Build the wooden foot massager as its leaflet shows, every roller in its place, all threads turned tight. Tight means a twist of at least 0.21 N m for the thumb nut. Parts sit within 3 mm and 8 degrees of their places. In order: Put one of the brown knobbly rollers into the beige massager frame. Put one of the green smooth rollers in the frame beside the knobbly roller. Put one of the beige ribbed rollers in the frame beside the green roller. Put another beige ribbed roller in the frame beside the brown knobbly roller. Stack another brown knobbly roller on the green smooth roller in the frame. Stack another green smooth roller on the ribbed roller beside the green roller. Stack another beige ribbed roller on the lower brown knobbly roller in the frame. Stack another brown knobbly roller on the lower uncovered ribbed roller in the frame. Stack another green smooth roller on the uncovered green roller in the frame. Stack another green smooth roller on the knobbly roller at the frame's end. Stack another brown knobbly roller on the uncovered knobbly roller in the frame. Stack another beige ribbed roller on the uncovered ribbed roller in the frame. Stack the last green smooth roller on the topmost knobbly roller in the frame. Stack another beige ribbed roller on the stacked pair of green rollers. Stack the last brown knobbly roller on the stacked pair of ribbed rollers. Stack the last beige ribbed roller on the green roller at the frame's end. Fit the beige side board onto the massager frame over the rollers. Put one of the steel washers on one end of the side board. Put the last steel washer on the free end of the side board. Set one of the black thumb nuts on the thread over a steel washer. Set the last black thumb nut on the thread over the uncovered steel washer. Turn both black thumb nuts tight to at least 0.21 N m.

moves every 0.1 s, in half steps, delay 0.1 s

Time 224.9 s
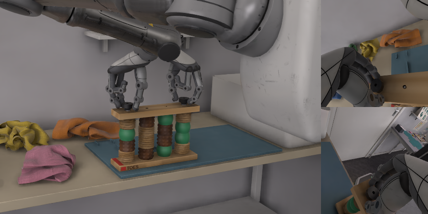C514 R517575572501600500587499450031t515527634i526574636m507575635r489543571e564485565 L480575552500600499584500446032t515474634i525426636m507425635r489457571e435501484

R504500498t501504500i500494500m500495500 L503500501t501495500i500507500m500505500
Rt500503501i499499500m499500500 Lt500500499i500502500m500502500
Rt500501500i499497499m500499499 Lt500495499i500504499m500502499
R504500498500506500500t500507498i499495498m500496498r500500498 L504500498500504500500t501489497i499506498m500504498r500500497
R504500498500542500500t501512496i499491497m500493497r500500497 L504498498500540500500t501484496i499508497m500506497e483490470
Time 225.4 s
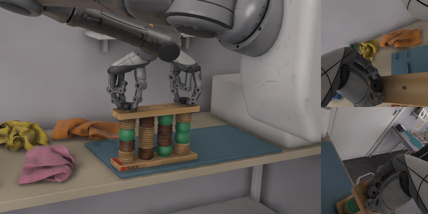C514 R517575572500600500587500450025t515530635i526571636m507572635r489543571e565485566 L480575552500600499584500446024t515470634i526430636m507430636r489457571e435501484

R504498498500586500500t501513496r500500497 L504498498500584500500t501485496r500500497
R506498498501610502500t501513496i499491498m499493498r500500497e563512541 L503498497500610500500t501486496r500500497e456478410
R506498498501616502500t500512497r500500497 L503498497502618499500t501486496r500500497
R506498498499618503500t501513497i498492498m500494499r500500497 L503498497501618497500t501487496r500500497e474462422
